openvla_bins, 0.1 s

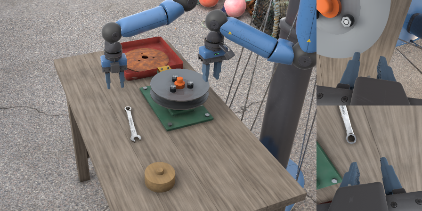R -170 -84 1628, -1 81 59, -98 12 -17, 42. L 197 -110 1541, -1 81 59, 93 -21 31, 35. Base. Camera 994, 1 -81 -58

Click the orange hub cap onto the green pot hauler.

128 128 128 128 128 128 114 130 128 128 128 128 128 95 128 128 128
